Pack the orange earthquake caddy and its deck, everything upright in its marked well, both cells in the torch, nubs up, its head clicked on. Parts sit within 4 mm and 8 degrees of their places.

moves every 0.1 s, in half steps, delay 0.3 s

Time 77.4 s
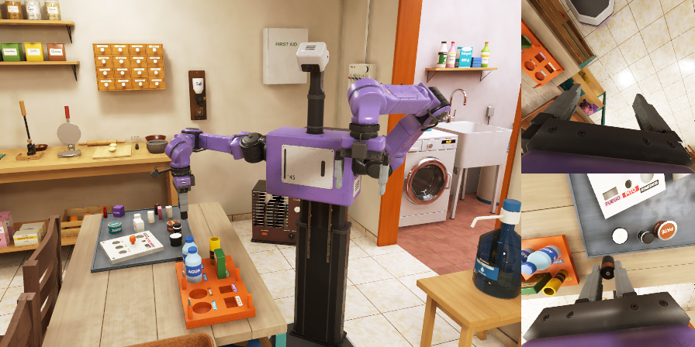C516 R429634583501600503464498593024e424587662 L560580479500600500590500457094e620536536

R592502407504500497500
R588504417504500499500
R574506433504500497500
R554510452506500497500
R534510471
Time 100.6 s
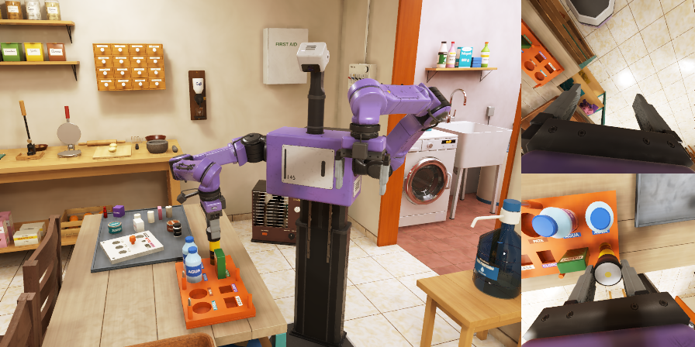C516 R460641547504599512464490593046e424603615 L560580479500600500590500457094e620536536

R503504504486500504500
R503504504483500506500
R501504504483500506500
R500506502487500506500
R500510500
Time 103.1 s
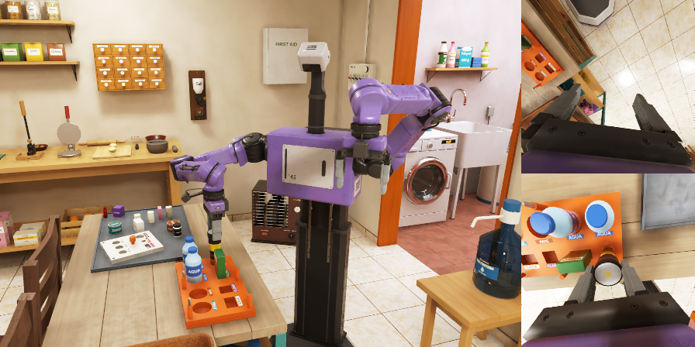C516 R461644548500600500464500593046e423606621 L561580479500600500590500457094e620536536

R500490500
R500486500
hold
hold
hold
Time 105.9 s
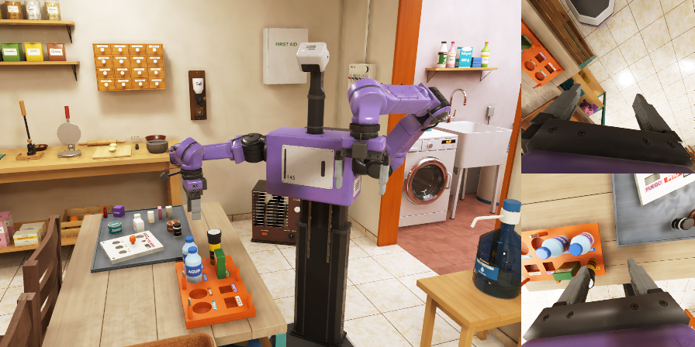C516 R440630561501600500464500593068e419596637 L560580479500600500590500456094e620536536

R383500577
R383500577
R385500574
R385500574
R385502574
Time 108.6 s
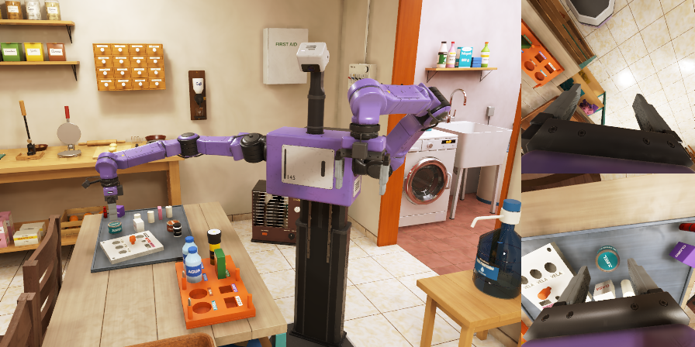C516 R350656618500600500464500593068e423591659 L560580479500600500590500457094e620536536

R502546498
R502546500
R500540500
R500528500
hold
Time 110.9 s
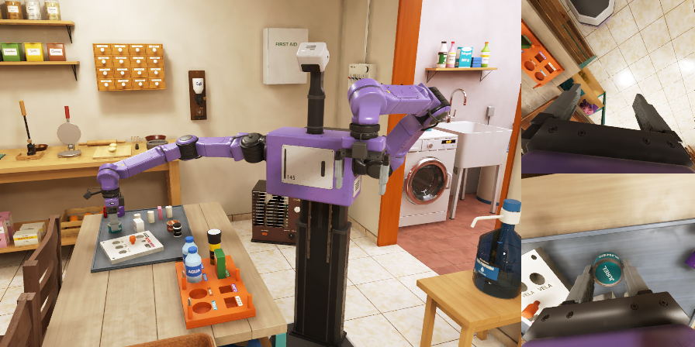C516 R351666618500600500464500593051e422593657 L560580479500600500590500457094e620536536

R569418416500500500500
R579438402
R584456394
R586468391
R588476389
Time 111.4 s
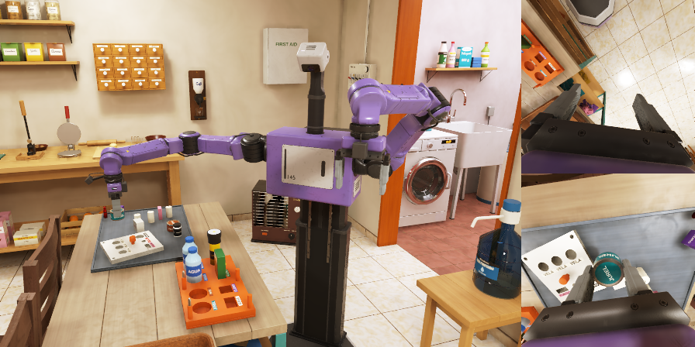C516 R360647607500600500464500593051e424589661 L560580479500600500590500457094e620536536

R590482391e488516459 Le500500500
R592486389
R592492391
R590496389
R588496389
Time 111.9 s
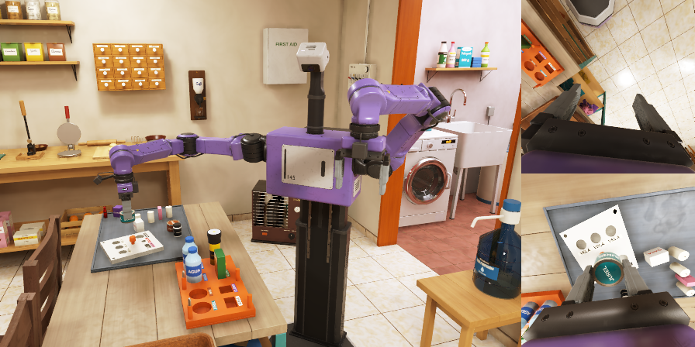C516 R378641584500600500464500593051e422590657 L560580479500600500590500457094e620536536

R590498389
R590498389e496524414
R590500389e501526407
R590500391
R590500391
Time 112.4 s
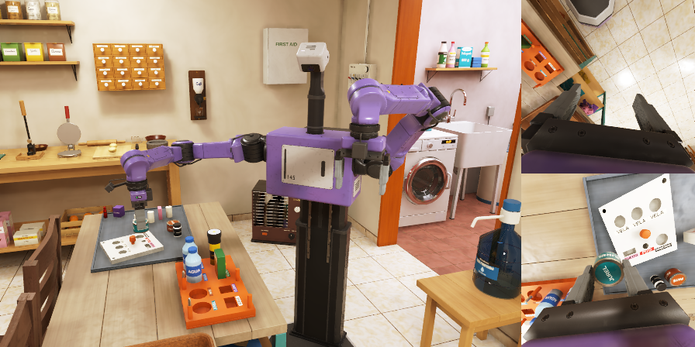C516 R398640560500600500464500593051e420594643 L560580479500600500590500457094e620536536

R590500391
R590498389
R590500389
R590504389
R590508389
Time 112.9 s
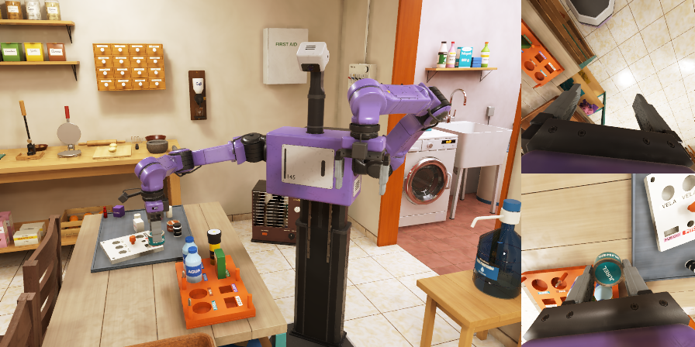C516 R417641537500600501464500593051e421599622 L560580479500600500590500457094e620535536

R590512391
R588516391
R588522391e583510396
R586530393
R585542396
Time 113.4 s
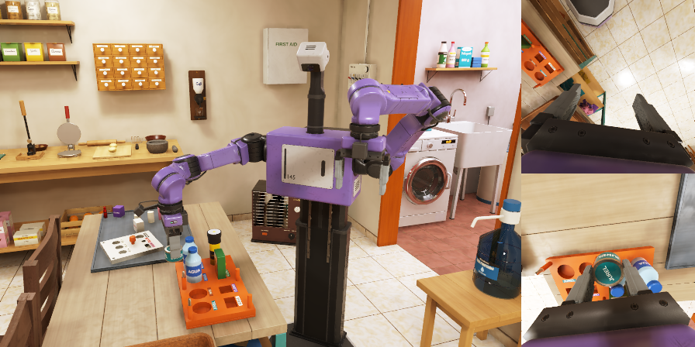C516 R436642514500600501464499593051e431599598 L560580479500600500590500457094e620535536

R576558405
R562572421
R543576444
R524566468
R510548486
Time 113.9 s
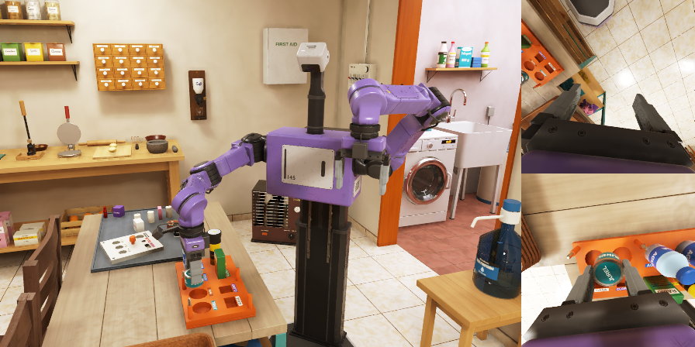C516 R454651492500600501464499593051e451600577 L560580479500600500590500457094e620536536

hold
hold
R498502500
hold
hold
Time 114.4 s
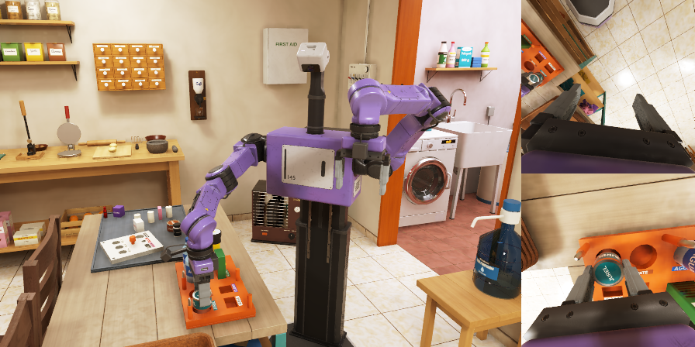C516 R459662486500600500464500593051e466602570 L560580479500600500590500457094e620536536

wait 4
R498504500
R498510500
R498516500
R498520500
R500524500
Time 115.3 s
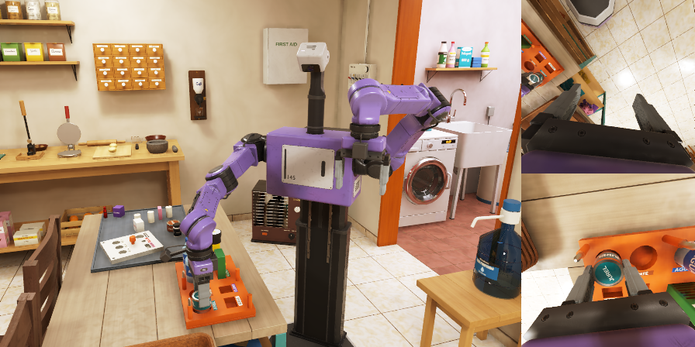C516 R459662486500600500464500593051e466602570 L560580479500600500590500457094e620536536

R500526500
R500520502
hold
hold
R500500500
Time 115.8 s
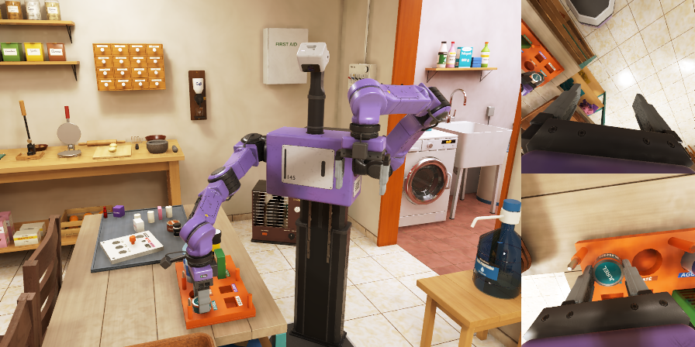C516 R458666486500600500464500593051e468603569 L560580479500600500590500457094e620536536

hold
hold
hold
R500500500500500500510
hold
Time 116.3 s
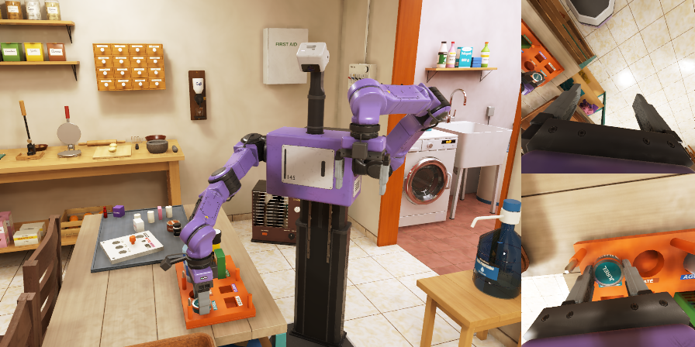C516 R458668486500600500464500593051e468604569 L560580479500600500590500457094e620536536

hold
hold
R500494500
R498466502
R495430509500498500500
R489396524500494500500
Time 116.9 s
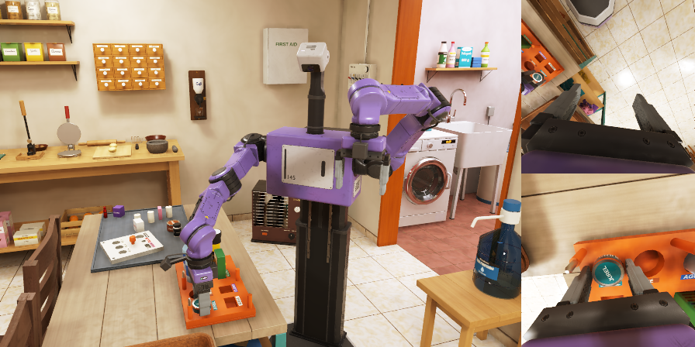C516 R458668486500600500464500593061e469604569 L560580479500600500590500457094e620536536

R482382543500490500507
R471388571500486500500
R462404592502480500500
R455432615502476498500e384492599
R453452626502472498500e396500607
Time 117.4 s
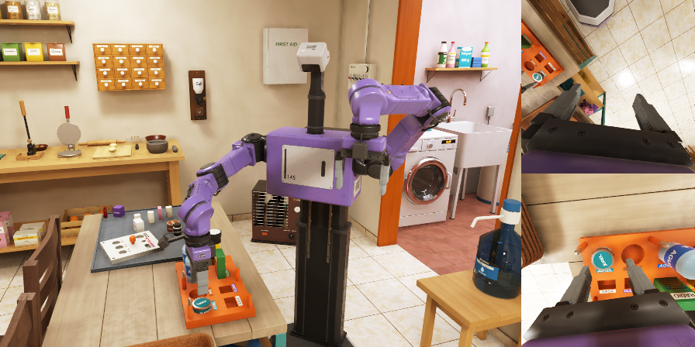C516 R457651490500600499460500592068e458600573 L560580479500600500590500457094e620536536

R450474634502470498500
R448488636502470500500
R448496638502470500500
R448498636502470500500
R450500638504470499500
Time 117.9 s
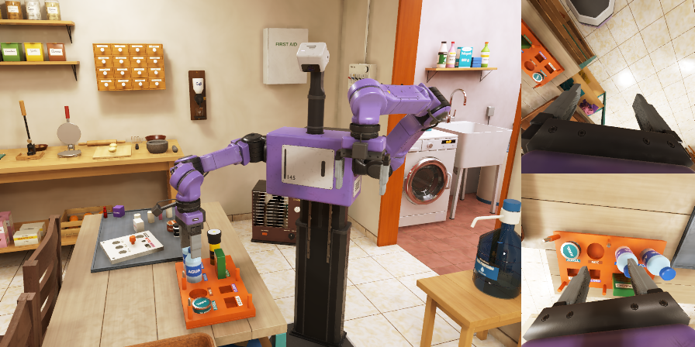C516 R447638514500600499444501583068e434599593 L560580479500600500590500456094e620536536

R450502638504470499500
R450502638502470500500
R450500638502470500500
R452500638502468498500
R454500637502468498500
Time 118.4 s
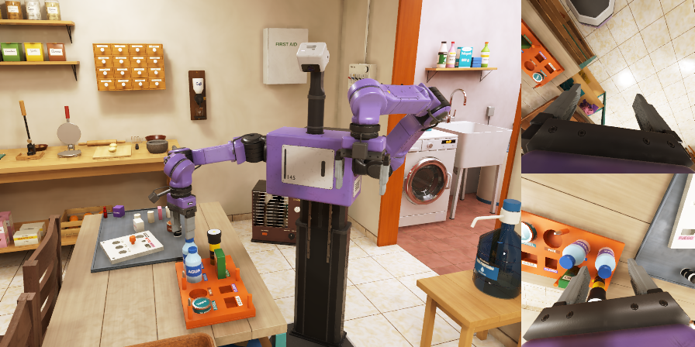C516 R437638540500600499429500571068e421598622 L560580479500600500590500457094e620536536

R454500637502468500500
R455500639502470500500
R455500639502470500500
R455500639500470500500e567446632
R456502637500470500500e575446619
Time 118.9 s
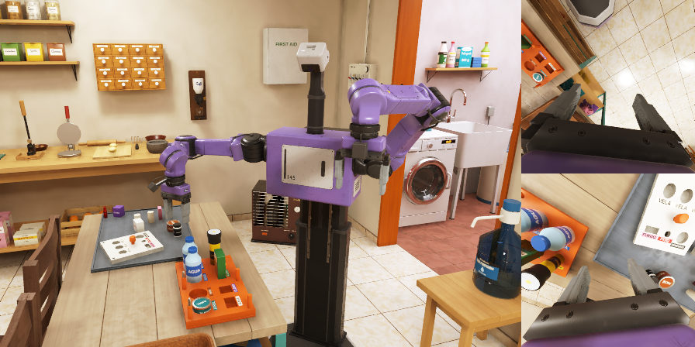C516 R425638572500600500414500551068e421591652 L560580479500600500590500457094e620536536

R458508637500470500500e583446608
R460520635502472500500
R461534630502472500500
R465556614502476500500
R472574593500480500500
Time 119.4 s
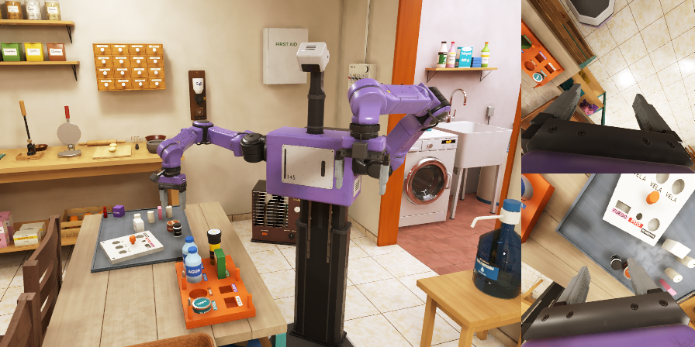C516 R416639601500600499405500531068e434580680 L560580479500600500590500457094e620536536

R482576561500488500500
R490564534
R498540512
hold
hold
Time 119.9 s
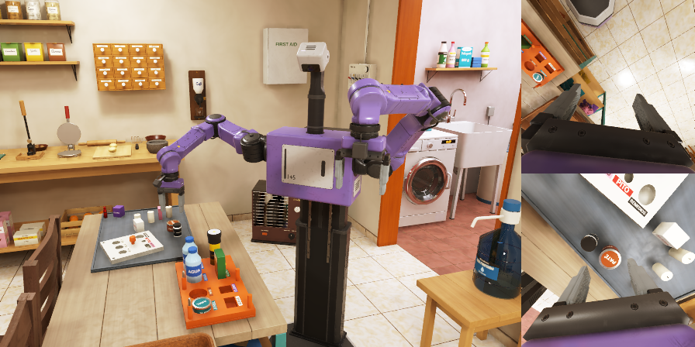C516 R409652622500600499401500516068e448576693 L560580479500600500590500457094e620536536

hold
hold
R500500500500498500500
hold
hold
hold
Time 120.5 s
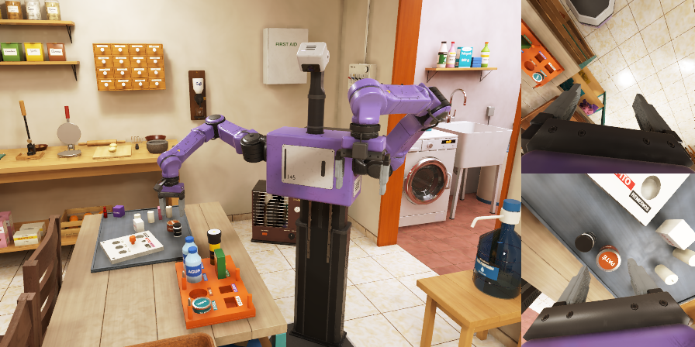C516 R409656622500600500401500516068e448577693 L560580479500600500590500457094e620536536

R500514500
R498530498e489502491
R498542498e484502486
R498546500
R500546500
R502542502
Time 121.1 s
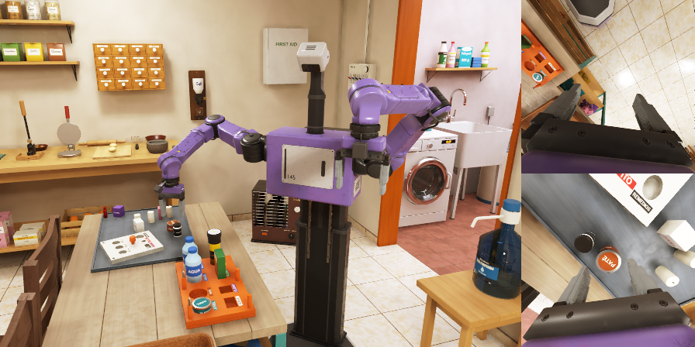C516 R409658622500600500401500515068e447577693 L560580479500600500590500457094e620536536

R500528500
hold
hold
hold
hold
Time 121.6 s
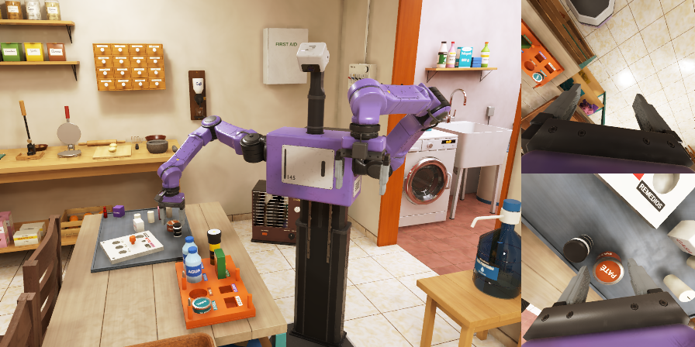C516 R409667622500600500401500515068e445578691 L560580479500600500590500457094e620536536

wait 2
R500500500500500500494
hold
R500500500500500500494
hold
R502500502500500500494
